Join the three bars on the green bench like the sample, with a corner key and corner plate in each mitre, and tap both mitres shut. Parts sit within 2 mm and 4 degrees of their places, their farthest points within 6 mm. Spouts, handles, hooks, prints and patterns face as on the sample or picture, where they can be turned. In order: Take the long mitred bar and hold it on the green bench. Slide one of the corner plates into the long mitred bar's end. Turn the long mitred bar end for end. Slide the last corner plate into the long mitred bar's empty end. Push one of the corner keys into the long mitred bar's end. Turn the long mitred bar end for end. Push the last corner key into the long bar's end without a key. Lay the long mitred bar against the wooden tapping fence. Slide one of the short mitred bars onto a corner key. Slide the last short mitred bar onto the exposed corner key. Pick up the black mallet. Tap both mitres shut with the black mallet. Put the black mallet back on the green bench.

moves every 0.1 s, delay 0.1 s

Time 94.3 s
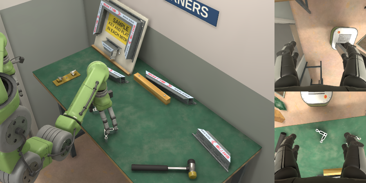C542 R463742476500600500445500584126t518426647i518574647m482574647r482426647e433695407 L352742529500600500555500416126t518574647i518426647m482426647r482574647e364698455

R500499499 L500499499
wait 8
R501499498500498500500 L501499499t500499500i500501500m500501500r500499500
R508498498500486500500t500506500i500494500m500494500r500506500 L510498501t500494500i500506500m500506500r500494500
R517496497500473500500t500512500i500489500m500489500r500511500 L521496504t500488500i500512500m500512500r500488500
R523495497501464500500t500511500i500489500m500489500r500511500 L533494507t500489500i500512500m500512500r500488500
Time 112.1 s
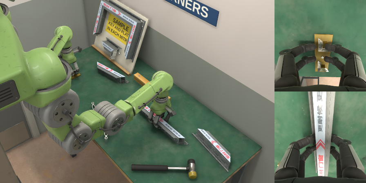C542 R526770496500600500423500436014t519486646i518516646m482516646r482485646e474701439 L408772589500600500564500423020t518518631i518482630m482482630r482518630e388708514

hold
L499501498
hold
Lt500501501
Lt500498501i500502500m500502500r500498500
Lt500496500i500505500m500505500r500495500
hold
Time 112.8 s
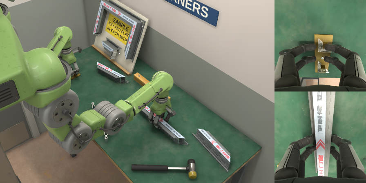C542 R526770496500600500423500437014t519486646i518516646m482516646r482485646e474701439 L408772589500600500564500423018t518517630i518483630m482483630r482517630e388708514

L500501499t500497500i500505500m500505500r500495500
Lt500498501i500505500m500505500r500495500
Lt500498501i500505500m500505500r500495500
Lt500498501i500505500m500505500r500495500
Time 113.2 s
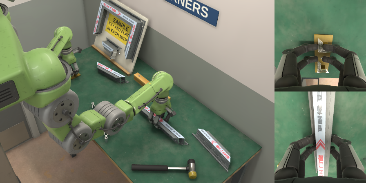C542 R526770496500600500423500437014t519486646i518516646m482516646r482485646e474701439 L408772589500600500564500423009t518513629i518488630m482488630r482512630e388708514

Lt500500501i500500501m500505500r500495500
Lt500502501i500499500m500505500r500495500
Lt500498499i500505497m500504498r500496498
Li500506497m500503497r500497497
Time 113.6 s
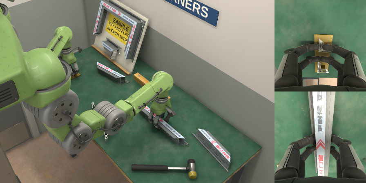C542 R526770496500600500423500437014t519486646i518516646m482516646r482485646e474701439 L408772589500600500564500423007t518512630i518490631m482493631r482507631e388708514

Lt500496499i500507497m500504497r500496497
hold
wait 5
R500502499 L499495499
R500504499t500525487r500535480 L499489499
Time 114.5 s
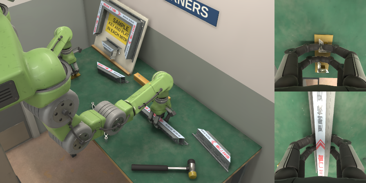C542 R526770496500600500423500437014t519486646i518516646m482516646r482485646e474701439 L408772589500600500564500423006t518512630i518491631m482494630r482506630e388708514

L500480499
R499504498 L503474498500501500500t500495497i500507496m500505497r500495497
L514472492500507500500t500494497i500508496m500507497r500493497e504495499
L526475486500514500500t500493496i500509495m500507496r500493496e508497496
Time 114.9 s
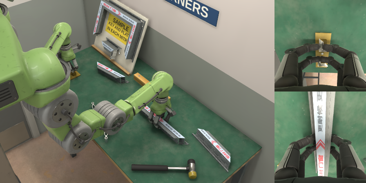C542 R526771496501600500423500437014t519486646i518516646m482516646r482485646e474701439 L408765588500600501563500422005t518512630i518491631m482494630r482506630e388706513

L537484480500521500500e511499493
L544494476499525500500t500492496i500512494m500509495r500491495
L547499474499526500500
L548499475500526500500t500491495i500513493m500510494r500490494
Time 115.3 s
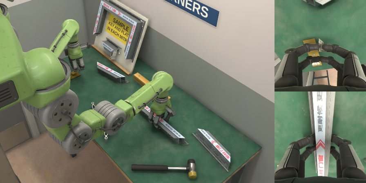C542 R526771496501600500423500436014t519486646i518516646m482516646r482485646e474701439 L422758581500600500539500408005t518512631i518491631m482494630r482506630e392706510

L548499474500526500500t500491494i500514491m500511493r500489493
L548499474500526499500
L547499475499526499500t500490493i500516490m500513492r500487492
L547500475499526499500
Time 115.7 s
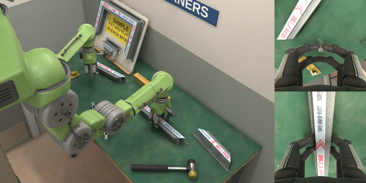C542 R526771496501600500423500436014t519486646i518516646m482516646r482485646e474701439 L443758570500600501501501400005t518511631i518491632m482494630r482506630e399706507

L547500475500526500500t500489493i500517489m500514491r500486491
Re501500500 L547500475500525499500t500488492i500518488m500515490r500485490e523500499
L547500474500525499500
L547499474500526499500t500487491i500520487m500516489r500484489
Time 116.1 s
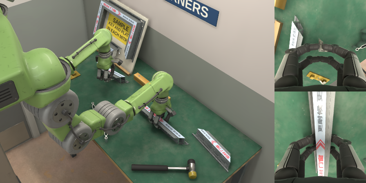C542 R526771496501600500423500436014t519486646i518516646m482516646r482485646e474700439 L464758559500600500463500407005t518511631i518490632m482494630r482506630e408705506

L547499475500526499500
L545504476499525500500t500486490i500521485m500518487r500482487
L534517481499519500500
L522529488500512499500t500486489i500523483m500519486r500481486
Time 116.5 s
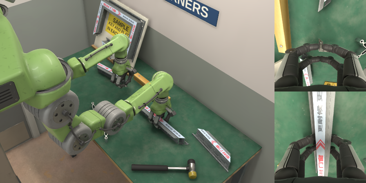C542 R526771496501600500423500436014t519486646i518516646m482516646r482485646e474700439 L484759549500600500431500428005t518511631i518490632m482494630r482506630e420702506

L510534493
L505531495500501499500t500485489i500524482m500520485r500480485
L505523492500500499500
L507514490t500484488i500525480m500521484r500479484
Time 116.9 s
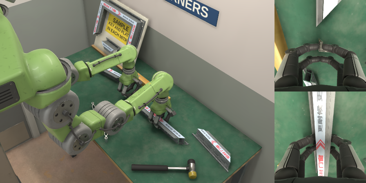C542 R526771496501600500423500436014t519486646i518516646m482516646r482485646e474700439 L490772545500600499423499436005t518511631i518490632m482494630r482506630e424704506

L505511492
L503508496
hold
L499503499
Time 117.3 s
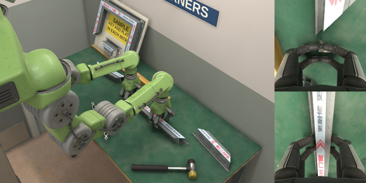C542 R526771496501600500423500436014t519486646i518516646m482516646r482485646e474700439 L493777542501600500423500436005t518512631i518491632m482494630r482506630e425704505

R499504499500500501500
hold
L499501499t500487491i500520487m500517488r500483488
L499491499t500495497i500507496m500506496r500494496
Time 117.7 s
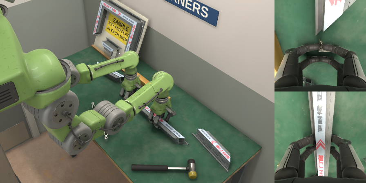C542 R526771496500600500423500436014t519486646i518516646m482516646r482485646e474700439 L493777542501600500423501436005t518511631i518491632m482494630r482506630e425704505

L499479499t500501500i500500501m500500501r500500501
L500465500t500502500i500499500m500499500r500501500
L499460499t500503500i500498500m500498500r500502500
R499504498 L500468500t500504500i500495499m500494499r500506499
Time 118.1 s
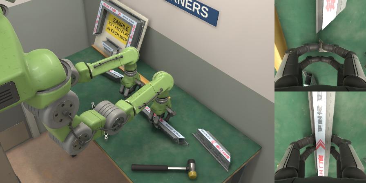C542 R526771496500600500423500436014t519486646i518516646m482516646r482485646e474700439 L493769542501600500423501436006t518512631i518491632m482493631r482507631e424703504

L500483500500500501500t500507500i500491499m500490500r500510500
L501493500t500504500i500493499
Lm500494501r500506501
L500499500
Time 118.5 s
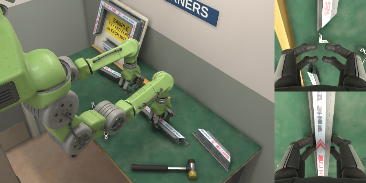C542 R526771496500600500423500436014t519486646i518516646m482516646r482485646e474700439 L493760542501600500423500436019t518519631i518483631m482485630r482515630e425700504

hold
Lm500499500r500501500
hold
L499505499
L499516499
